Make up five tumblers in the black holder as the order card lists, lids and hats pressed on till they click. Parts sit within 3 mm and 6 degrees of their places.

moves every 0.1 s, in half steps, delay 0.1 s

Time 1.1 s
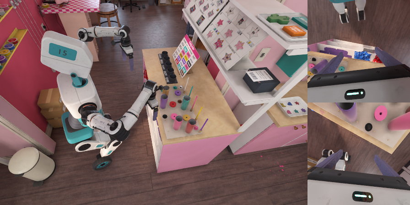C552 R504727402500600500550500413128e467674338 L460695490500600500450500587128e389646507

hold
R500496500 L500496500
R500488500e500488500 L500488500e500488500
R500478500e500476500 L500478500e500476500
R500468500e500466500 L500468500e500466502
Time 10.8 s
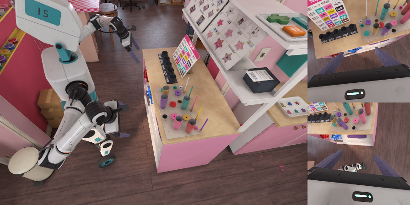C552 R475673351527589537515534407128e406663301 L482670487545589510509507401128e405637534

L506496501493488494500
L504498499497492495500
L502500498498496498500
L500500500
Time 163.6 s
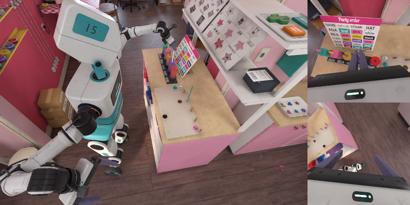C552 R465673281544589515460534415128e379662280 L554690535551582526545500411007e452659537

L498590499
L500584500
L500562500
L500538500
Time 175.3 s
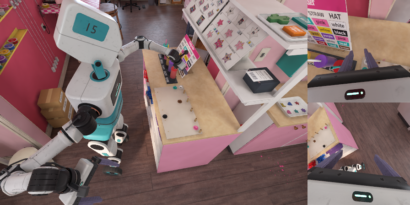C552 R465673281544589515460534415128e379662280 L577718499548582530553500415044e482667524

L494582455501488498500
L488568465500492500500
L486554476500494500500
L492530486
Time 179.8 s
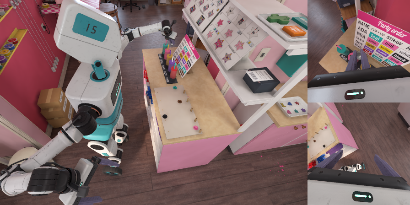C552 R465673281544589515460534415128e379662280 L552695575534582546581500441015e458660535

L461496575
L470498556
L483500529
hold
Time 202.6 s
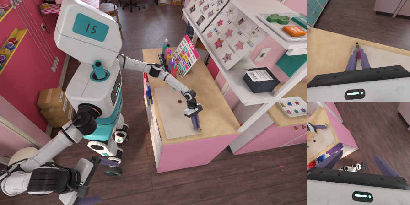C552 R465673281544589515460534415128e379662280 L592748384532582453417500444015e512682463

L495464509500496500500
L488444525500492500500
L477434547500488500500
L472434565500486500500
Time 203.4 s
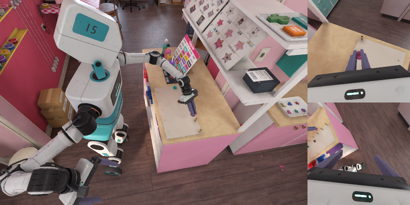C552 R465673281544589515460534415128e379662280 L584728403539581457426500433015e509673490

L466470594501490503500
L466474594501490503500
L466476594500492500500
L468476595500492500500e440478571
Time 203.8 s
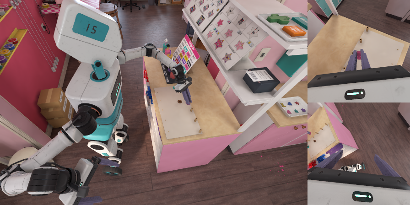C552 R465673281544589515460534415128e379662280 L576721424542582461432500427015e499670508

L467476596501492503500e440476563
L468474595501492503500
L468476595499494502500
L468476595500492500500
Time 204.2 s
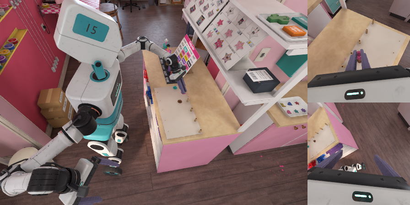C552 R465673281544589515460534415128e379662280 L568715445545582464437500423015e485666522

L468476595502492501500
L469474593502492501500
L469472593499492502500
L470472596499490502500
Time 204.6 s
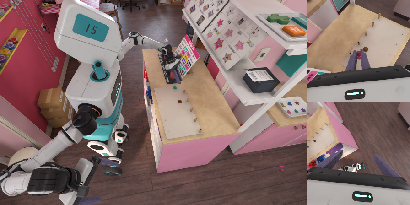C552 R465673281544589515460534415128e379662280 L561710466547582467442500419015e468663532

L470474596500490500500
L471472594500490500500
L471472594502490501500
L474474596502490501500
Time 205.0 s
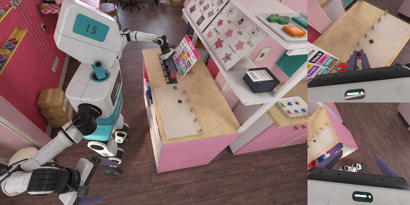C552 R465673281544589515460534415128e379662280 L554703487549581470448500415015e452661537

L474476596500490500500
L478476598500488500500
L479478599502488501500
L482482598502488501500
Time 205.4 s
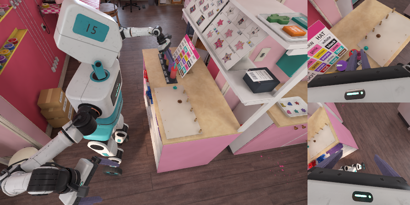C552 R465673281544589515460534415128e379662280 L548697509552581474455500411015e440659538

L487486601500486500500
L491492594500486500500
L496496579500488500500
L498498552502492501500
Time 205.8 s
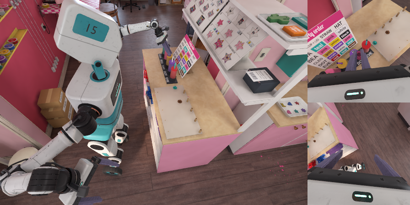C552 R465673281544589515460534415128e379662280 L544694531554582479464500407015e436658538

L500500521502496501500
hold
hold
L500500500
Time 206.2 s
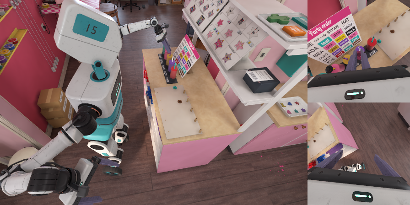C552 R465673281544589515460534415128e379662280 L544694538554582481467500405015e436658538

L506502517
L517506547
L525510565
L525512568
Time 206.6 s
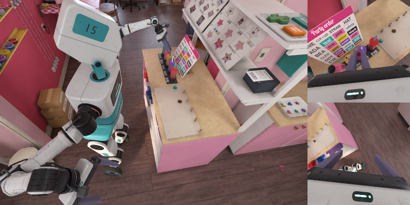C552 R465673281544589515460534415128e379662280 L546694542554582481467500406015e439658538

L521510556
L514508536
L507510520
L502514508
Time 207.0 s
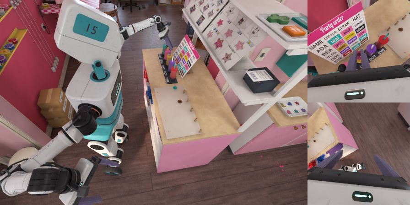C552 R465673281544589515460534415128e379662280 L550697554554582481467499406015e447659537

L501516503
L500516500
L500518500
L500518500
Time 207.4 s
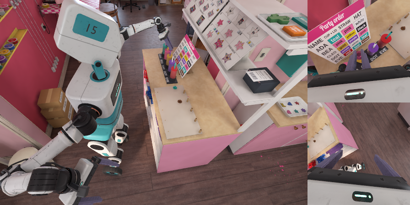C552 R465673281544589515460534415128e379662280 L550700555554582481467500405017e447660537

L500514500
hold
hold
L500508500
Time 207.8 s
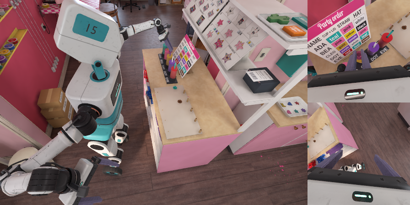C552 R465673281544589515460534415128e379662280 L550703555554582481467500405017e446660538

L500514500
L500516500
L499518502
hold
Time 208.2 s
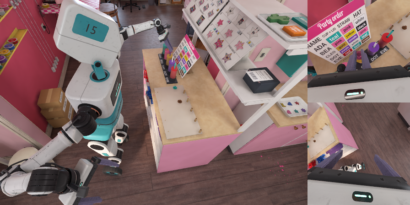C552 R465673281544589515460534415128e379662280 L550703555555581481468500405017e446659538

hold
L499510502
L499502502501500503527
L500500500
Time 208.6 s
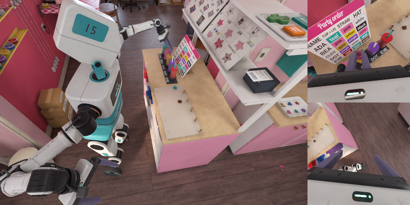C552 R465673281544589515460534415128e379662280 L550703555555581481467500405017e446659538

hold
hold
hold
hold
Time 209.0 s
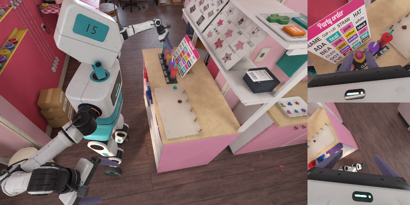C552 R465673281544589515460534415128e379662280 L550703555555582481467500405044e446659538

L500496500
L493476500500496500500
L485458498500490500500
L485462482500484500500
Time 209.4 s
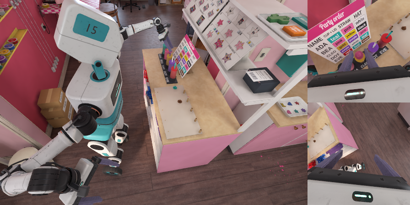C552 R465673281544589515460534415128e379662280 L549699555555582483470500405044e445659538

L489476459500480500500
L494494431500480500500
L495508409500482500500
L494516399499486502500
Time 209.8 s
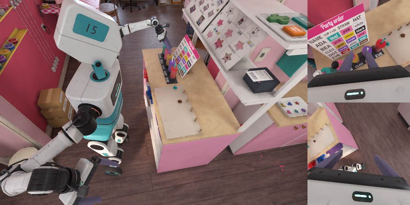C552 R465673281544589515460534415128e379662280 L547696544557582491484501401044e437657538

L494520399497490501500
L496526400497490501500
L498530400500490500500
L501532399500488500500
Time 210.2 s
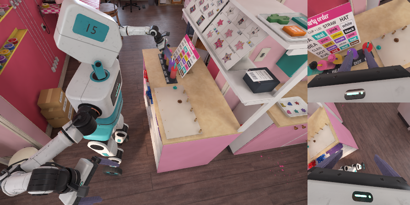C552 R465673281544589515460534415128e379662280 L546701521557582497493501400044e434656538

L504536403497486501500
L510546411497484501500
L516554417500482500500
L526564427500482500500
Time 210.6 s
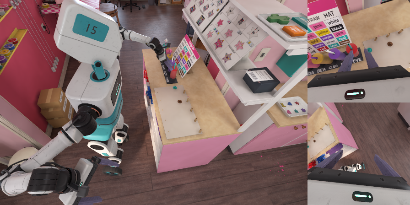C552 R465673281544589515460534415128e379662280 L548710501557582503505501400044e443658538

L535574440498480499500
L541582454498482499500e581536476
L544582468500484500500
L540570479500488500500
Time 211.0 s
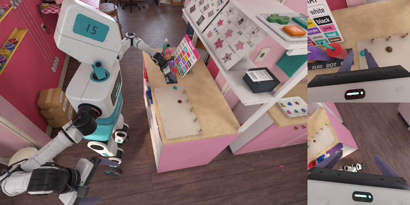C552 R465673281544589515460534415128e379662280 L556726488557582511519500402044e462667534

L530560488500492500500
L516532496
L505510499
L500500500
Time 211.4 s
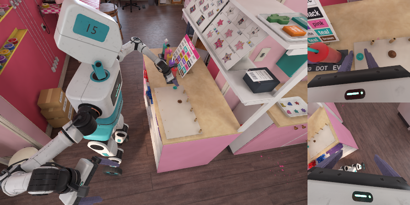C552 R465673281544589515460534415128e379662280 L562737486556582514524500403044e472673529

hold
hold
hold
L500518500
L500538500
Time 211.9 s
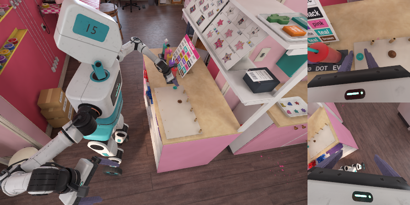C552 R465673281544589515460534415128e379662280 L562737486556582514524500403044e471673529

L500544500
L500540500
L500528500
L499516502
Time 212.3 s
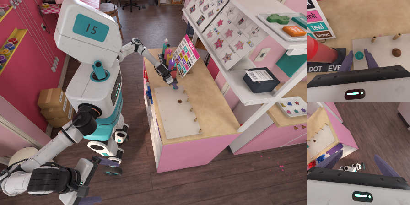C552 R465673281544589515460534415128e379662280 L562746486556582514524500403044e472676528

L500508500
hold
hold
L498498499500500500468
hold
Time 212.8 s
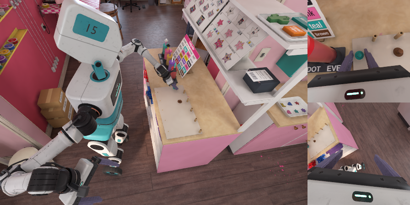C552 R465673281544589515460534415128e379662280 L562748486556582514524500403044e472677528

hold
hold
hold
hold
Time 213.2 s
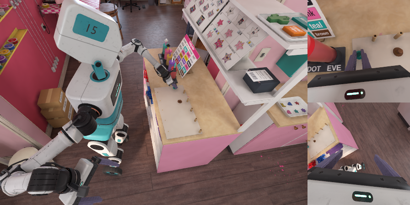C552 R465673281544589515460534415128e379662280 L562747486556582514524500403015e472677528

L500496500
L497472505
L493444512500498500500
L482422519500496500500
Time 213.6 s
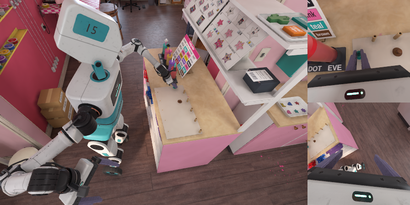C552 R465673281544589515460534415128e379662280 L562745486556582514524500403015e471676529

L470412524500494500497
L461412528499494502500
L457414530499494502500
L460418541500494500500
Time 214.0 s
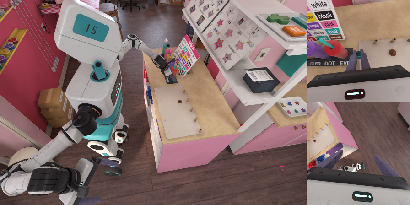C552 R465673281544589515460534415128e379662280 L555726491556582516527500404015e464668533

L467422553500494500500
L478428566501494503500
L488434576
L498438580500496500500
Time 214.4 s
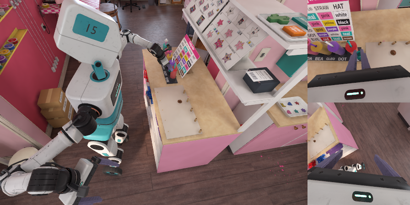C552 R465673281544589515460534415128e379662280 L548709503555582518532500405014e452662537

L504442581500494500500
L509454572500494500500
L510468554500496500500
L506482529
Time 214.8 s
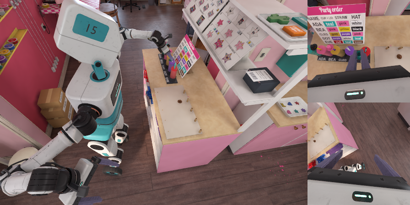C552 R465673281544589515460534415128e379662280 L548696520554582519535499406014e446659538

L502494508
L502500501503498499500
hold
L500500500
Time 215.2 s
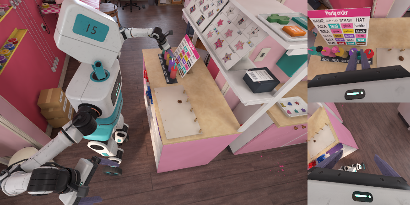C552 R465673281544589515460534415128e379662280 L549694524554582521536500407014e446659538

L501500503
L509504521
L517508538
L520510544
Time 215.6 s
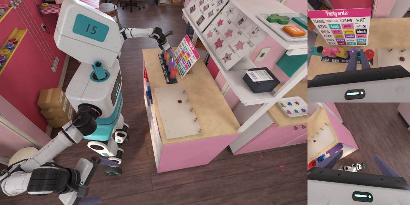C552 R465673281544589515460534415128e379662280 L550694525553582521536500407014e446659538

L519510539
L514510527
L509510517
L504512509
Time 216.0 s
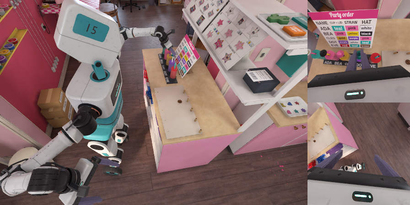C552 R465673281544589515460534415128e379662280 L554697534553582521536500407015e447659537

L500514504
L500516500
L500518500
L500518500498500499504
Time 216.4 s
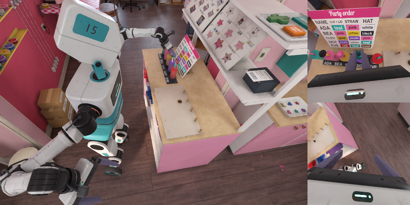C552 R465673281544589515460534415128e379662280 L554700535554582521536500407017e446659538

L500516500
L498510499
hold
hold
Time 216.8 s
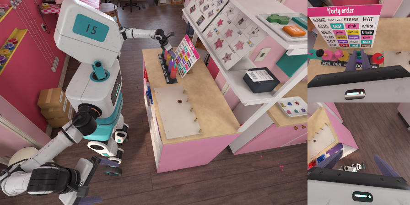C552 R465673281544589515460534415128e379662280 L554702535554581520536499407017e445659538

hold
hold
L500506500501500503504
hold
hold
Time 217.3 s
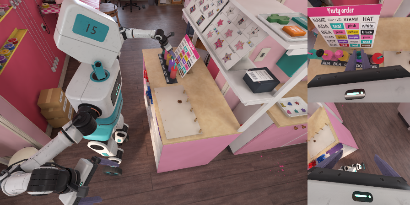C552 R465673281544589515460534415128e379662280 L554702535554582521536500407017e445659538

L499510502
L499514502
L500518500
L500520500499500502500
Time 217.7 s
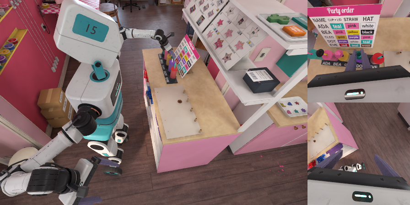C552 R465673281544589515460534415128e379662280 L554703535554581521536500407018e445659538

hold
hold
hold
L498510499
L498502499500500504527
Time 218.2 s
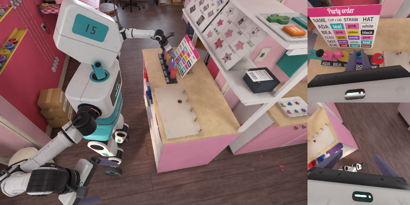C552 R465673281544589515460535415128e379662280 L554703535555581521536500407018e445659538

L500500500
hold
hold
hold
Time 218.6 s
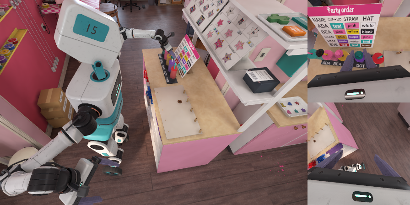C552 R465673281544589515460534415128e379662280 L554703535554582521536500407045e445659538

hold
L498496499
L490480489
L481466477
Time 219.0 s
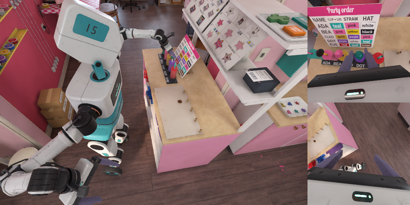C552 R465673281544589515460534415128e379662280 L554702535553582521536500407045e445659538

L475468455
L472480433
L480502415
L493524405500502500500
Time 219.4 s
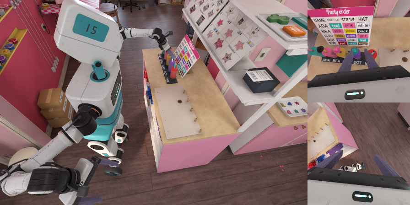C552 R465673281544589515460534415128e379662280 L549696525554582521536500407045e444658538

L507542405
L518550409e567522488
L526554411e574520485
L528552412
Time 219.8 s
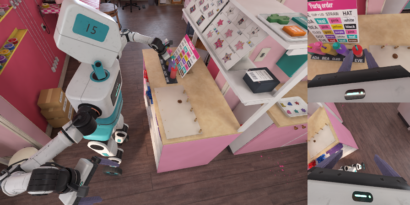C552 R465673281544589515460534415128e379662280 L550704504554582521535501407045e455662536

L530550413
L531550414
L531550414
L531550411
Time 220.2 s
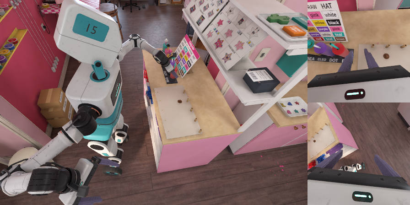C552 R465673281544589515460534415128e379662280 L557716485554582521536501407045e473668529

L528550412
L528548412498502499500
L528550412
L527548414e554528432
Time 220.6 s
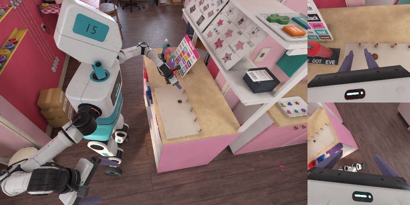C552 R465673281544589515460534415128e379662280 L564727465554582520535500406045e489677516

L522542427e541522441
L517532443e529516454
L509518468e515510474
hold
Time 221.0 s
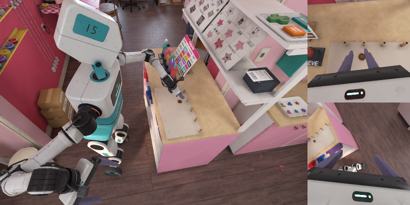C552 R465673281544589515460534415128e379662280 L569736449554582520535500406045e499682503

hold
hold
hold
L498520499
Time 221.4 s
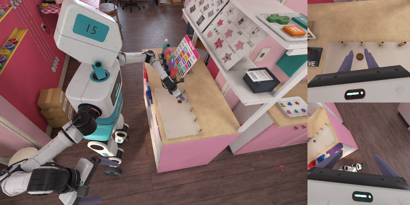C552 R465673281544589515460534415128e379662280 L569737448554582520535500406045e500683502

L497538501
L499544502
L500540500
L500530500
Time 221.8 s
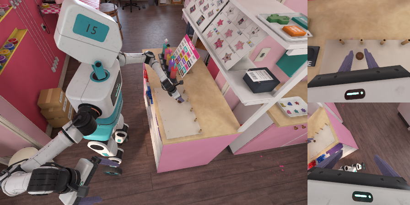C552 R465673281544589515460534415128e379662280 L569743448554582520535500406045e499685502

L501516498
hold
L498502499
L500500500500500500468
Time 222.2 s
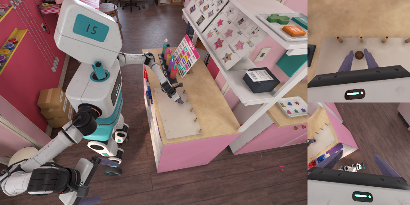C552 R465673281544589515460534415128e379662280 L569748448554582520535500406045e498687501

hold
L500500500
hold
hold
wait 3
